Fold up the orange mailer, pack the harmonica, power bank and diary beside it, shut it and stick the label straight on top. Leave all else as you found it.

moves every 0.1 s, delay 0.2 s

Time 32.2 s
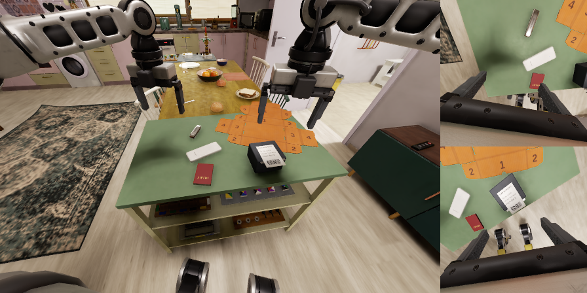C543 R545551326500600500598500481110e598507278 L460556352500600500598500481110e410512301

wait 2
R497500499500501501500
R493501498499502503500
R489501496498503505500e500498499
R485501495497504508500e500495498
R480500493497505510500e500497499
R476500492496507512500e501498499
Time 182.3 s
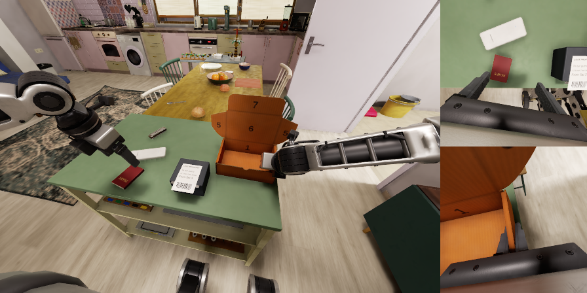C543 R553604337512580559598500480008e603523279 L428582319507598517592501460097e377534253

L489510497
hold
hold
L500500500
R500500500500500500500
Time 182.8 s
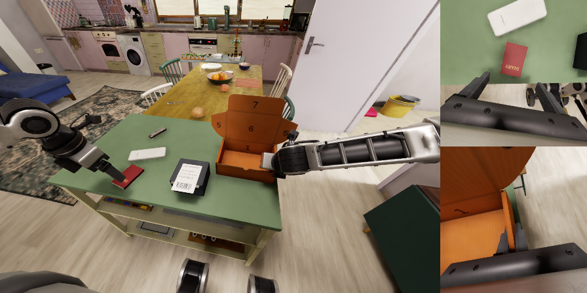C543 R553604337512580559598500480008e602523279 L421589316507598516591500459097e376538247

hold
hold
hold
R500501500501500500540 L501505504
R500502500501500500540 L503511509
R500499499500500500531 L504519515e500483520
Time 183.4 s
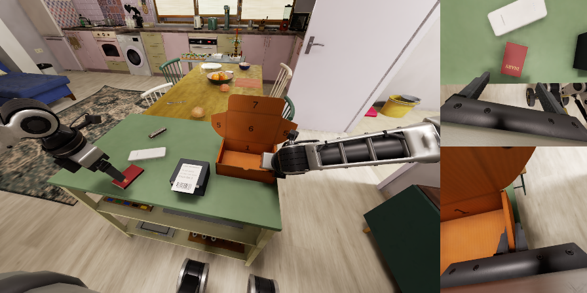C543 R553605337512580559598500480008e602523279 L421589316507598516591500459097e376538247

R500494499499500500500 L505524518
R502482498499500500500 L506524515500501500500
R503470494497500501500 L503520510
R508464486491501502500e512471484 L501518505500500500500
R514463479486501503500e515468478 L501516502
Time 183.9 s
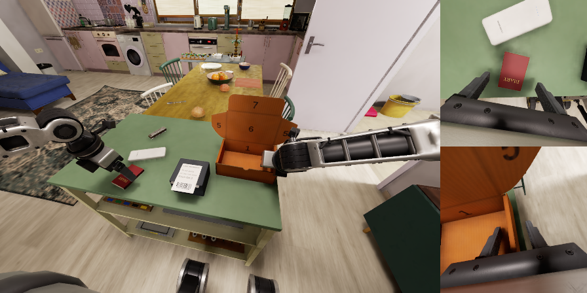C543 R553601336512580558598500480051e603521278 L423599323507599516591500458097e377531257

R519466476486498502500 L501512501
R522471478488493501500 L500508500
R526478484493488499500 L500504500
R529482488497484497500
R532485490499482497500
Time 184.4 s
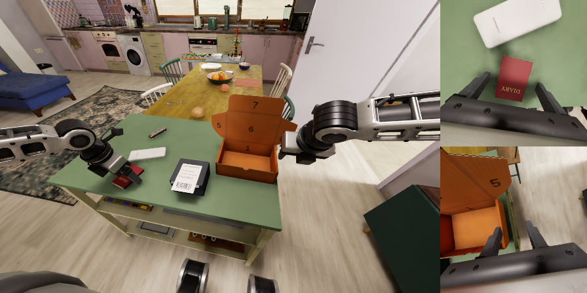C543 R562581326507591541599499486051e616507262 L423607324507599515591500458097e378531261

R532485491499481497500
R532485492500480497500
R531485492500480496500e516506465
R531485491500481496500e513506467
R530486491499482497500
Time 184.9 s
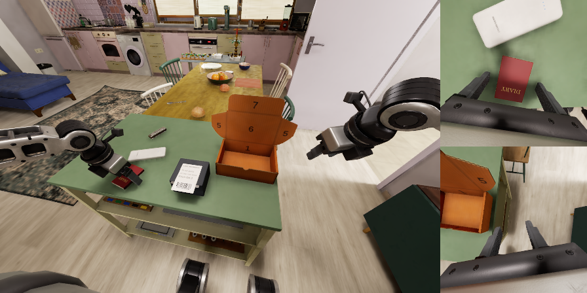C543 R579573320497591540598494520051e627510242 L423607324507599516591500458097e378531261

R525489492499485497500
R518492495500489498500
R509495498500494499500
hold
hold
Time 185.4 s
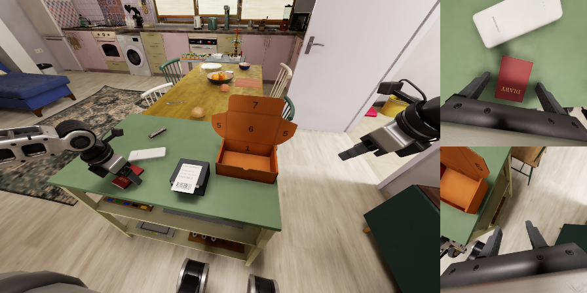C543 R591567316491592538589490544051e631513232 L423607324507599516591500458097e378531261

R500500500
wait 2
R500500499
R500498498 L500499500
hold
R500499499
